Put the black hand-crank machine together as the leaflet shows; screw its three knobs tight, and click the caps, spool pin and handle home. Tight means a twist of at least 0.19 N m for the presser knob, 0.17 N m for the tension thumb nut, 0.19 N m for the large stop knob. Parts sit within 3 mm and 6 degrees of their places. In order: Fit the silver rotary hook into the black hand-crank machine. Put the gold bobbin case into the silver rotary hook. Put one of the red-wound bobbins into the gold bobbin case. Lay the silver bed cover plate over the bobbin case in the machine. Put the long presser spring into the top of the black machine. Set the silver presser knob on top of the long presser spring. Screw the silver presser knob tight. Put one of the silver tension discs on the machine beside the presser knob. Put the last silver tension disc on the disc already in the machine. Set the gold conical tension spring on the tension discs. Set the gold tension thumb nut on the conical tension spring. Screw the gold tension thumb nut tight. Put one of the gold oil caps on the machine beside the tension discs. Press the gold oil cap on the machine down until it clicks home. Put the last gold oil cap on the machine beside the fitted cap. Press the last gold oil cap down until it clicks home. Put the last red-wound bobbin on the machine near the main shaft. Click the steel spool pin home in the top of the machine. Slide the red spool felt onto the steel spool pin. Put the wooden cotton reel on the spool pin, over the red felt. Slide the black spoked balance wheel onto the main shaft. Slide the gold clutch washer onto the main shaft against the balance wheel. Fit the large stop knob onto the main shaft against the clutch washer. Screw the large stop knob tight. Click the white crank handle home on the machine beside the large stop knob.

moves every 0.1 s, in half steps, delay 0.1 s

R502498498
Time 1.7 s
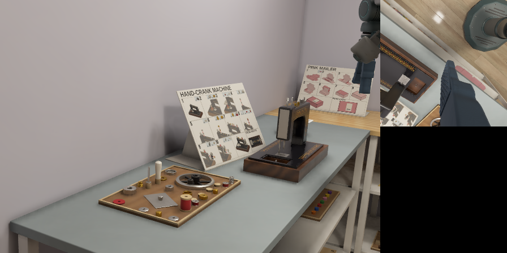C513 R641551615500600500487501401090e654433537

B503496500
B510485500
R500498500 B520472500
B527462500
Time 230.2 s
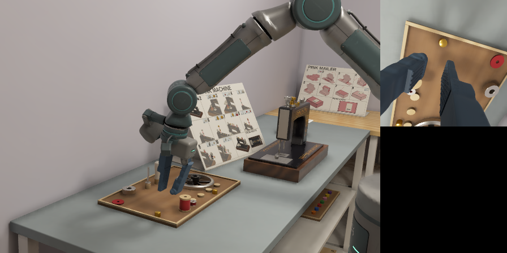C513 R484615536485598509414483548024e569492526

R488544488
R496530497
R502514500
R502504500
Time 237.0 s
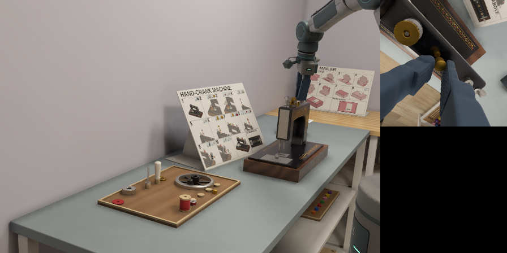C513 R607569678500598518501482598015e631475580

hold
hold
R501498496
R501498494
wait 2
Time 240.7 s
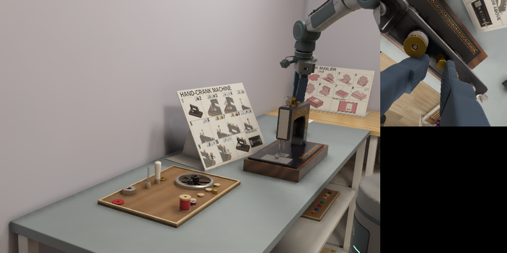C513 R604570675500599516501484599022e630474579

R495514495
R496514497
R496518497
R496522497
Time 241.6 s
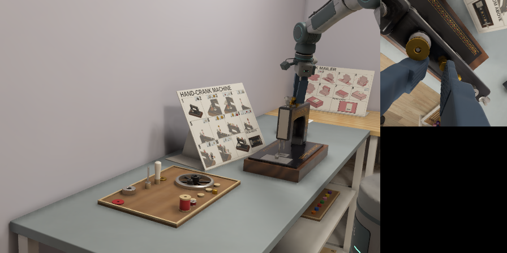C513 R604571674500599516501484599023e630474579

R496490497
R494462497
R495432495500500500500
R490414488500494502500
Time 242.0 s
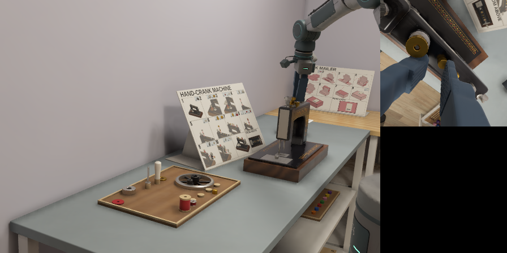C513 R603565674501599516500484599023e630473577

R483416481500488502500
R480436474500482500500
R475452465500480500500
R463466453500476500500
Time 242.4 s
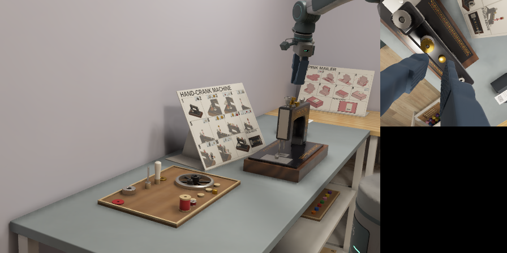C513 R599552670499599516490484598023e631470573

R453480441500470500500
R441498427500462502500
R434512420500456502500
R433524418500450502500
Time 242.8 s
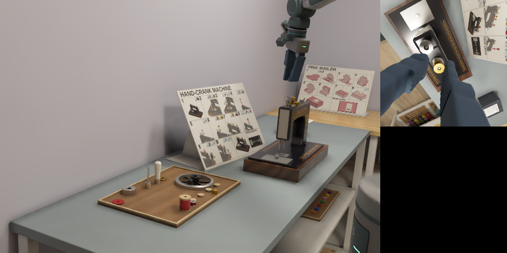C513 R588550658495599515467484593023e630466564

R433532418500446500500
R436536420500446502500
R438538423500446502500
R441540427500444502500
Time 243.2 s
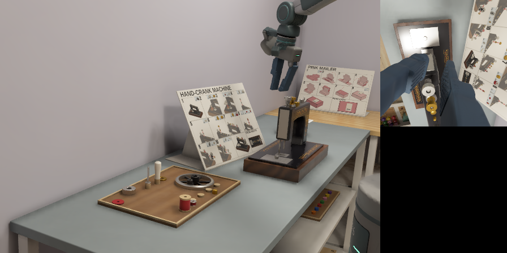C513 R573558639489599512431483570023e627463555

R443542430498444502500
R446544432498446502500
R446546432500446502500
R448546433500446502500
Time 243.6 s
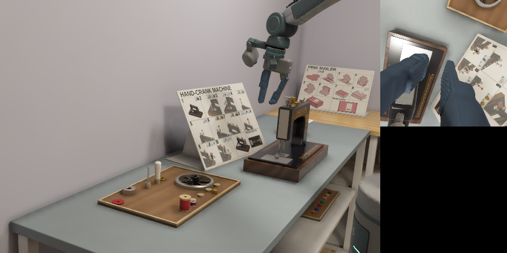C513 R560568625485599507409484537023e623463553

R448546433500446502500
R448548435500446502500
R446550432498444502500
R446554432498444502500
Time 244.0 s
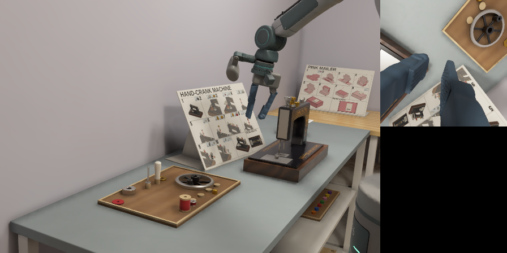C513 R549579611484599500401484498023e616465554

R446556432500446502500
R445562430500446502500
R443566426500446502500
R440572423500446502500
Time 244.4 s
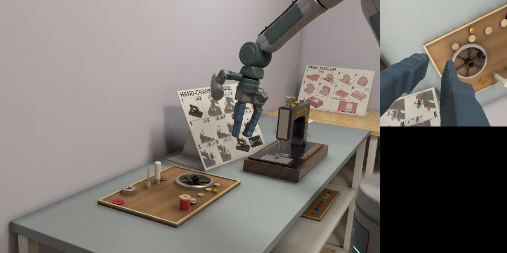C513 R537592597485599493410484460023e606470555

R438578423498450502500
R441582425498456502500
R448582435500464502500
R462576449500476502500
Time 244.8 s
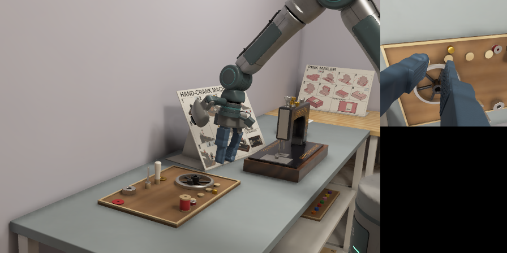C513 R524610582488599488428483433023e591479555

R473566465
R487548482500498502500
R495532493
R500514498
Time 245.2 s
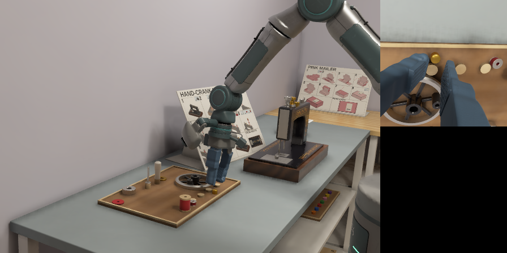C513 R521622577488599487432483429023e583486556

hold
hold
R502508500
R500520502500502500500
R500522502
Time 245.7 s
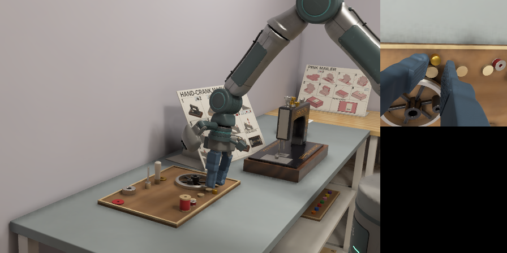C513 R520623577488598488432483429023e583486556

R500516500
R502510498
R504506499500500500496
R502504498
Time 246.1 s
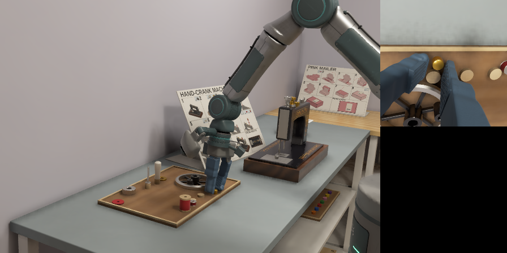C513 R520627577488598487431483430023e580489558

R502504498
hold
hold
R502502498500500500493
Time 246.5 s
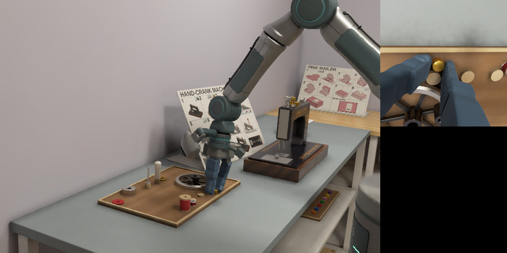C513 R520628577488598487431483430019e580490558

hold
hold
hold
hold
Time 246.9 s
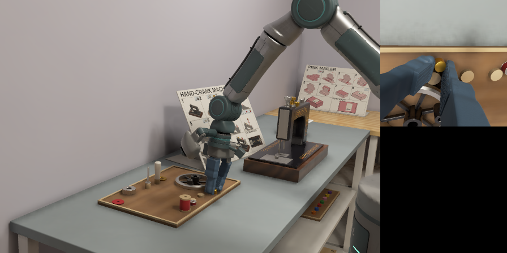C513 R520627577488598488431483430014e580489558

hold
R502492500
R502476500
R504450503500502502500
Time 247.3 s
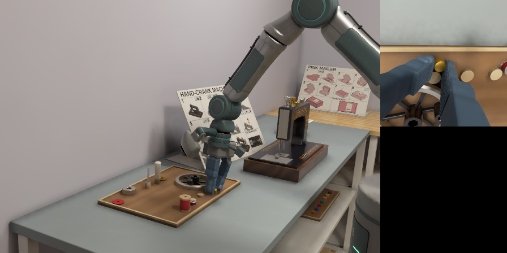C513 R520626578488599488431483430014e581488557

R505432507500504500500
R507420517500508500500
R508420528500510500500
R512422538500512500500
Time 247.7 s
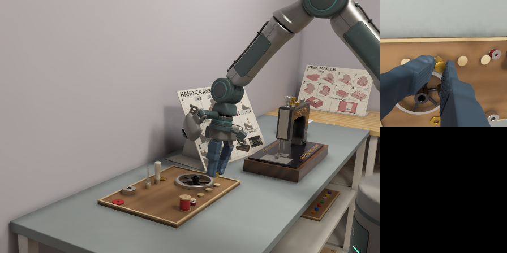C513 R521611582487598488427482433014e589481555

R514426547500514500500
R518428560500518500500
R525428571500520500500
R531430582500524500500
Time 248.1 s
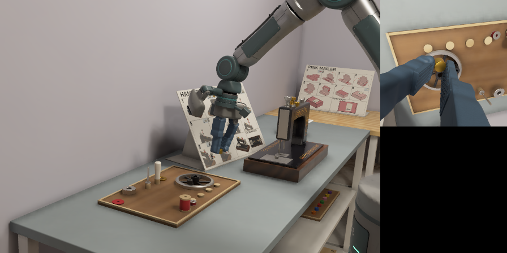C513 R525596594485598490420482443014e597476557

R536432589500526498500
R543436594500528498500
R549440597500530500500
R552446600500532500500
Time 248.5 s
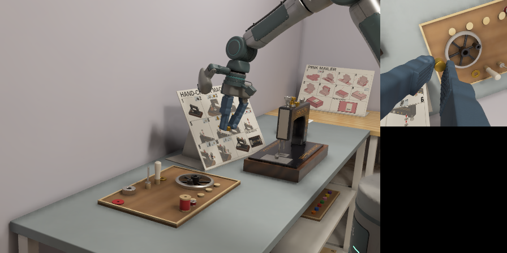C513 R533582614484598492410482461014e605473562

R556450601502534500500
R560454599502534498500
R567456598500532498500
R571460597500532500500
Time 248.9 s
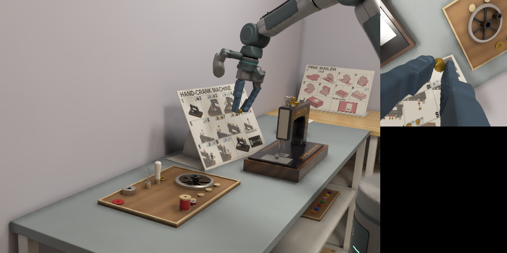C513 R546573636483598496403482484014e611474569

R575462596502534500500
R580464590502532498500
R583468587502532498500
R587472585502530500500
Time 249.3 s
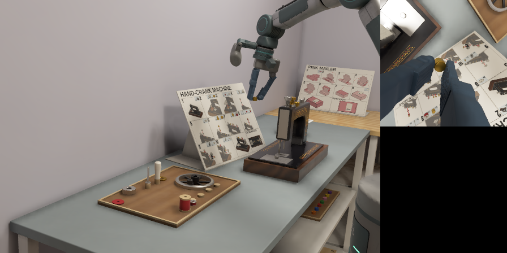C513 R562566656482598501402482507014e618476576

R591474584500528500500
R596478581500528498500
R599484575502526498500
R601490565502522498500
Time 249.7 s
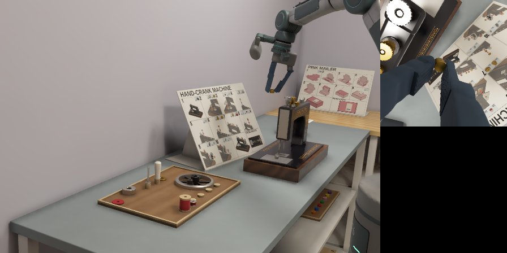C513 R581562674483598504405483527014e625479583

R600494559502518500500
R591504548500516500500
R581512538500512500500
R563520525
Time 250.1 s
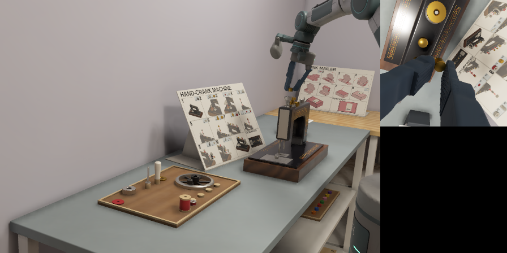C513 R599562684483598506409482537014e631482588

R546528516
R525530506
R512526500
R505514497
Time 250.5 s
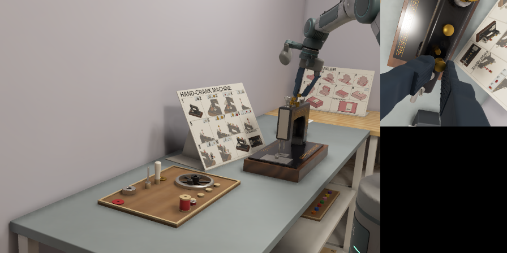C513 R607569687483598506409482538014e635484592

hold
hold
R500496498
hold
R499498494
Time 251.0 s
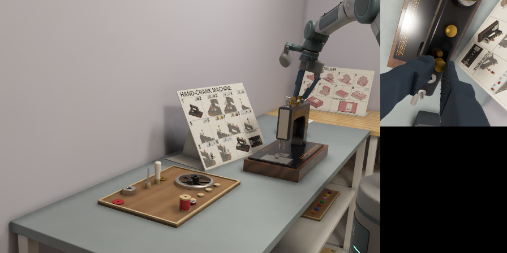C513 R607570687484598506409482538014e635484592

R498496489501500504500
R496496487501500506500
R498498488
R499504492499500504500
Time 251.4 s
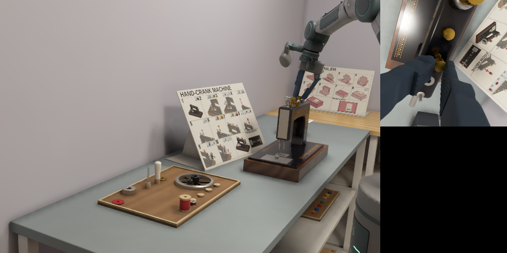C513 R606570686481598507410480538014e635483591

R499506494
R503506496
R503506496
R502506498
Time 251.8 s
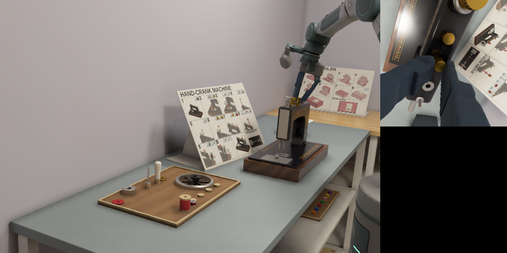C513 R606571685480598506410479538014e635483591

R500506498
R501506496
R501506496
hold
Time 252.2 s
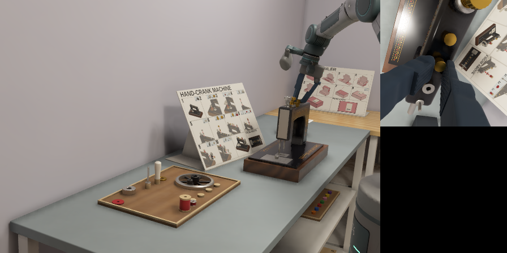C513 R606573685480598506410479538014e635483591

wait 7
R502498498500500500508
hold
hold
hold
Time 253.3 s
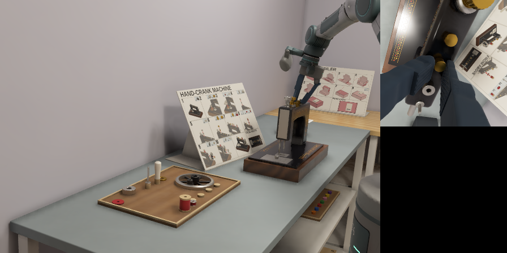C513 R606574685480598506410479538022e635483591

R503492496
R503482496500500498500
R503474494499500494500
R506472491497500491500
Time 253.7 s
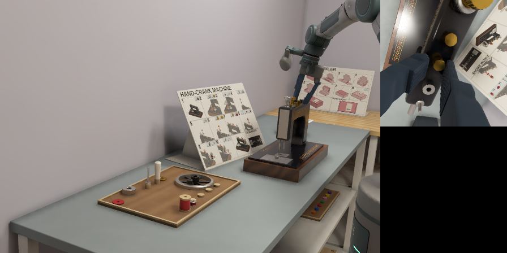C513 R606572685481598506410480538023e635483591

R508478487497500493500
R511492484
R511506484
R508510489
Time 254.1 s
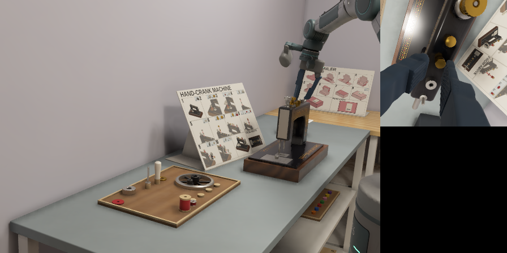C513 R607569683485599505409484539023e635481589

R503510494
R500512498
R500516498
R500520498
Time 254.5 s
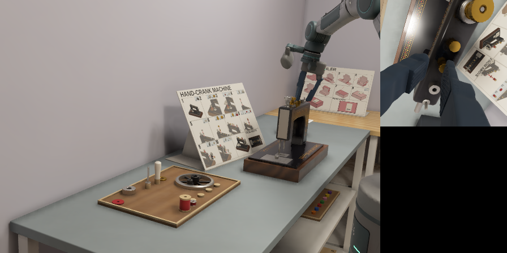C513 R608570682485599505409484539023e635481589

R500524498
hold
R501524496
hold
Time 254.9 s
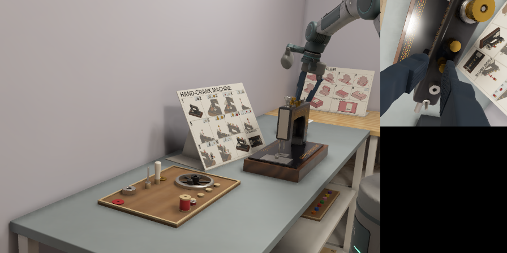C513 R608571682484599505409483538023e635482589

hold
R501508496
R501490496498500498504
R499460496500498498500
